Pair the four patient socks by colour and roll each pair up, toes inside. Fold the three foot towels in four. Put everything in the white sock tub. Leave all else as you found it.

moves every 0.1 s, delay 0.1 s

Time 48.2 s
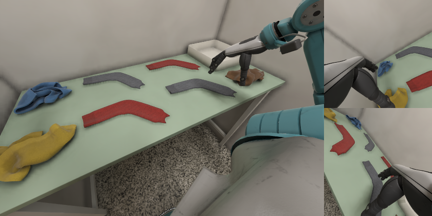C547 R559559344500600500428500570096t515488623i521606624m504606625e615561295 L429512302500600500572500430096t515512623i521394624m504394625e418492223 E454547

hold
E490495
E464482
E432466
E404452
E393447
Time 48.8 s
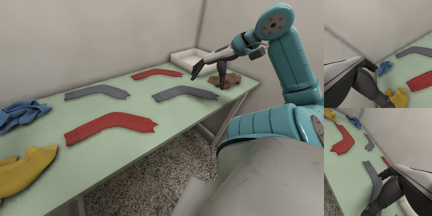C544 R540557348500600500421500561096t515488623i521606624m504606625e601559306 L416511290500600500579500439096t515512623i521394624m504394625e415490210 E444542

E402451
E430465
hold
hold
hold
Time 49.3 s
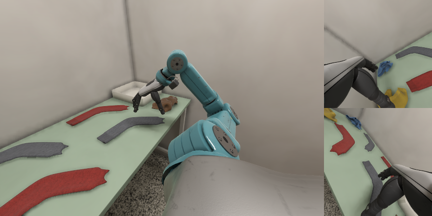C531 R487565355500600500402500520096t515488623i521606624m504606625e560567344 L401518249500600500598500480096t515512623i521394624m504394625e435498177 E420530

hold
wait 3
E507501
E526502
E553503
E583504
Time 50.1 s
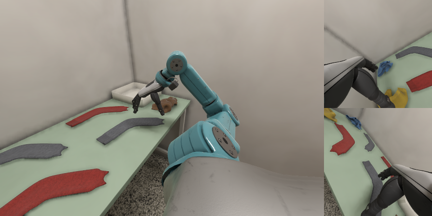C530 R486565355500600500402500519096t515488623i521606624m504606625e560567345 L401518249500600500598500480096t515512623i521394624m504394625e435498176 E422530

E611505
E634507
E651508
E660509
E661509
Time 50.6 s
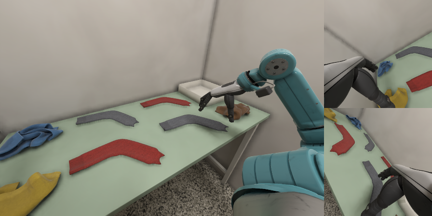C531 R550565345500600500425500566096t515488623i521606624m504606625e609568299 L423519295500600500575500434096t515512623i521394624m504394625e417498216 E456532

E655508
E640507
E619506
E592505
E561503
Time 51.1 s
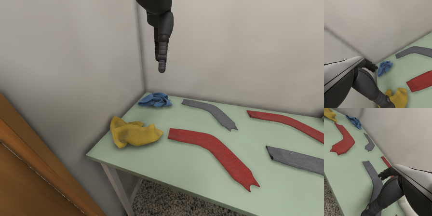C534 R623561271500600500498500600096t515488623i521606624m504606625e628563197 L501515331500600500502500400096t515512623i521394624m504394625e437494283 E503534

hold
hold
hold
hold
hold
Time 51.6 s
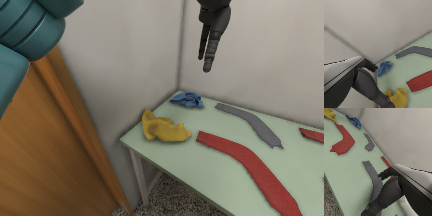C535 R626563231500600500526500597096t515488623i521606624m504606625e611565158 L525517322500600500474500403096t515512623i521394624m504394625e451496293 E515535

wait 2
R500498500 L500498499
R500492499e503499504 L500491498e504502503
R500484498501500500500e504494507 L499482498501500500500e507501504
R500477498e505487506 L499476498e508496501
R499473499e508481507 L499473498e510491497
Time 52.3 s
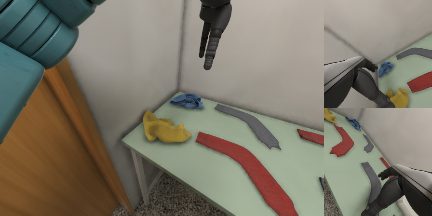C535 R628560232500600501527499596096t515488623i521606624m504606625e612566162 L527513325500600501473501404096t515512623i521394624m504394625e455498298 E515535

R499475500e507481506 L500476500e509490496
R500478500e505482504 L501478501e507489495
R500479500e503482503 L500479500e506488495
R500479500e503481502 L500480500e505487495
R500480501e502480502 L500480501e505487494
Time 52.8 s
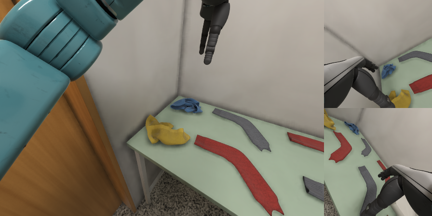C535 R630560241500600501525499597096t515488623i521606624m504606625e619569173 L529513332500600501475501403096t515512623i521394624m504394625e461505302 E515535

R500479501e503480503 L501480501e507487494
R501479501e503481504 L501481501e508489494
R500484501e501485504 L501485502e508493496
R500492502499500500500e499492504 L501493503499500500500e507499499
Re499498504 Le505504501
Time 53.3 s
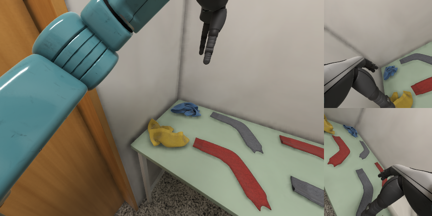C535 R628561242500600501527499596096t515488623i521606624m504606625e617570175 L528515335500600501473501404096t515512623i521394624m504394625e463510302 E515535

hold
hold
hold
hold
E498502
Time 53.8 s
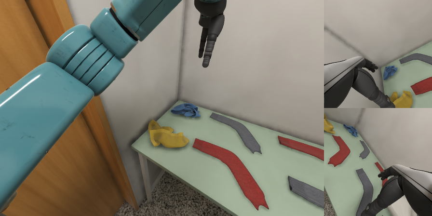C536 R631564244500600500527500596096t515488623i521606624m504606625e620572179 L532518338500600500473500404096t515512623i521394624m504394625e468514305 E515535

E486519
E464548
E443578
E432592
E437585
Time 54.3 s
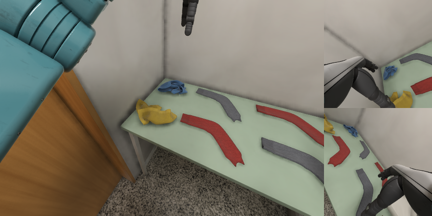C544 R630561264500600500514500599096t515488623i521606624m504606625e628570198 L520515344500600500485500401096t515512623i521394624m504394625e460511303 E506547

E457557
hold
hold
hold
hold
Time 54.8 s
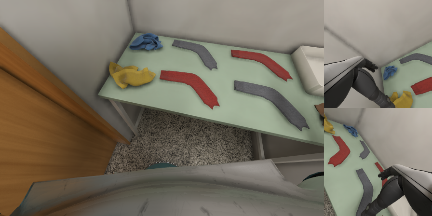C561 R613554297500600500492500600096t515488623i521606624m504606625e625562231 L487508350500600500508500400096t515512623i521394624m504394625e438504297 E495562

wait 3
B503495495
B510486486
B517475475
B523465465
B528457457
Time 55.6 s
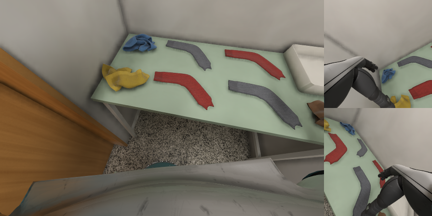C562 R621555296501600500493500600096t515488623i521606624m504606625e633564231 L496509350500600500507500400096t515512623i521394624m504394625e447505298 E495562

B532451452
B533448449
B533448448
B532450450
B529454454
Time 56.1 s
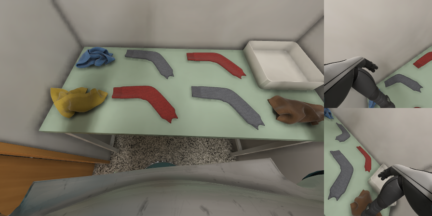C562 R621555296500600500494500600096t515488623i521606624m504606625e632563230 L497508352500600500506500400096t515512623i521394624m504394625e447504300 E495562

L499500500 B525461461
B520470469
B514480479
B506490490
hold
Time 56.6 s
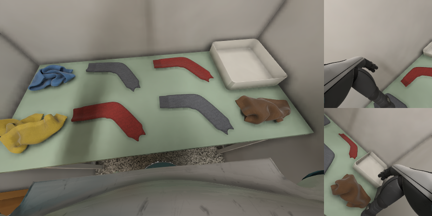C563 R616555298500600500491500600096t515488623i521606624m504606625e629563233 L490508350500600500509500400096t515512623i521394624m504394625e442504296 E495562

hold
hold
hold
hold
hold
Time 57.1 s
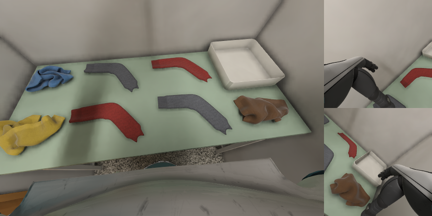C563 R615555298500600500490500600096t515488623i521606624m504606625e629563233 L489508349500600500510500400096t515512623i521394624m504394625e441504296 E495562

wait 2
E502497
E509483
E518465
E521458
E516468
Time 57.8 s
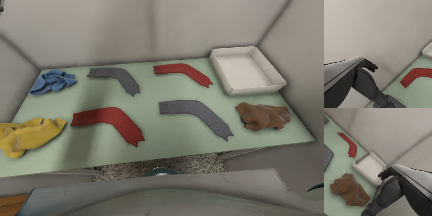C561 R618556294500600500493500600096t515488623i521606624m504606625e630565228 L494510349500600500507500400096t515512623i521394624m504394625e444506297 E497558

hold
hold
hold
hold
hold
hold
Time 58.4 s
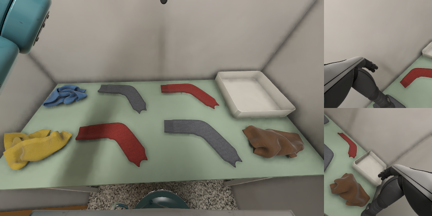C552 R620552283500600500500500600096t515488623i521606624m504606625e627561217 L499506346500600500500500400096t515512623i521394624m504394625e446502297 E500552

hold
Re499503504
Re499505508
Re498508511
R498502501500499500500t500505501i500495501m500495500e498507511 L498501501t500496501i500505501m500505500
R494504504500497500500t500510501i500490501m500489500e498506509 L494504501t500490501i500510501m500511500
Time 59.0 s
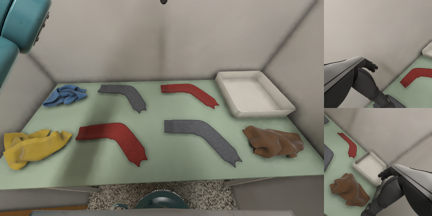C552 R620552283500600500500500600096t515488623i521605624m504606625e626563220 L499506346500600500500500400096t515512623i521395624m504394625e446502297 E500552

R488508509500495500500t500511501i500488501m500488500e498505507 L489508502t500489501i500512501m500512500e484504503
R481511514500492500500t500513500i500488500m500488500 L483512503t500487500i500512500m500512500e476503503
R476514518500489500500t500512500i500489500m500488500 L478516504t500488500i500511500m500512500e468505502
R472517520500488500500t500512500i500489500m500488500 L475519504t500488500i500511500m500512500e465506501
R470518521500487500500t500513500i500489500m500488500 L474519505500501500500t500488500i500511500m500512500e463503498
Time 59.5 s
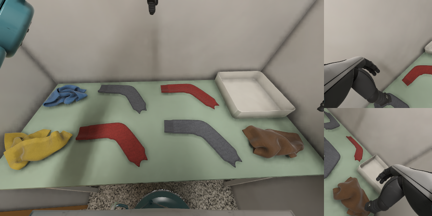C552 R618565291500600500486500599065t515507624i521586626m504587625e633572224 L498519348500600500500500400065t515494624i521414626m504413625e444511299 E500552

R469517521500487500500t500511500i500489500m500488500 L474519506t500489500i500511500m500512500e466503497
R469517520501488501500t500510500i500494500m500493500 L474519505t500498500i500502500m500501500e469506498
R469517520501488501500t500502500i500494500m500495500 L475520506t501485498i500510499m500505499
R469516521500489501500t500502500m500497500 L476519506t500499500i500503500m500503500
R469515520500489500500t500502499i500497499 L476520505t500499500m500501500
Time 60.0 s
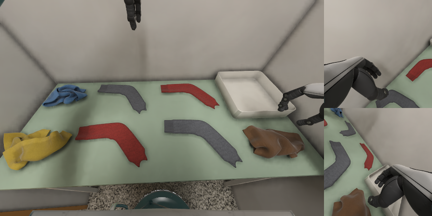C552 R595567300500600500464500593038t515520625i521573626m504573625e627562226 L478522350500600500499500400037t516478624i521428625m504425625e420507298 E500552

R468515519501490500500t501514497i500491498m500495499 L476520505m500501500
R467514519501491501500t500501500i500499500m500499500 L477520506
R470512517501492501500t500507499i500495499m500497499 L479518506m500501500
R475510514501494501500t499495501i500504501m500502500e506466514 L483515505500501500500
R480508511500496501500e501481517 L487513504
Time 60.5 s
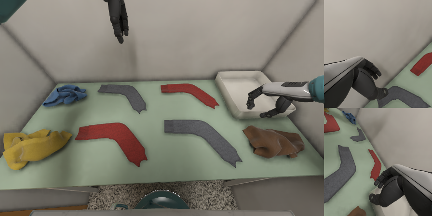C552 R578574310501600500449500586026t515527623i521567624m504569625e632548233 L466532353500600500499500400038t516480624i521427626m504426625e409515296 E500552

R481507511500497501500e495509522 L488512503
R475509514501497500500 L485515505
R469511515500497500500 L481518506
R466510515500497500500 L480521506
R465508515 L481520506
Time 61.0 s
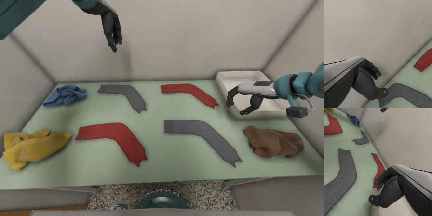C552 R565579317500600499444500583033t515523624i521571625m504572625e627554247 L457541356500600500498500400038t516480624i521427626m504426625e402521294 E500552

R465508514 L482520507
R465508513 L482521507
R465508513 L482521506
R464508513 L483520506
R464508513 L483520507
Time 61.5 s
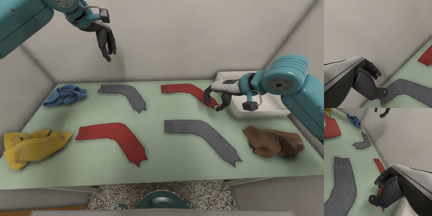C552 R547584324500600500443500582033t515523624i521571625m504572625e614567264 L448551359500600500498500400038t516480624i521427626m504426625e395528291 E500552

R464508513 L483521507
R464508512 L483521507
R463508512 L484520507
R463507511 L484520507
R463507511 L485521507
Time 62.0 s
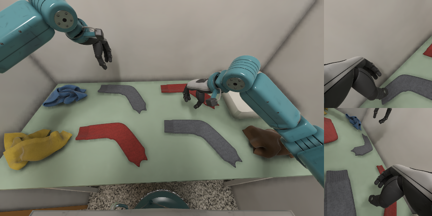C552 R527588331500600500443500582033t515523624i521571625m504572625e598572277 L439562363500600500498500400038t516480624i521427626m504426625e391534287 E500552

R463507511 L485521508
R462506511501501500500 L485521508
R462505511 L485521508
R461505510500501500500 L486521507
R461506509500501500500 L486521507
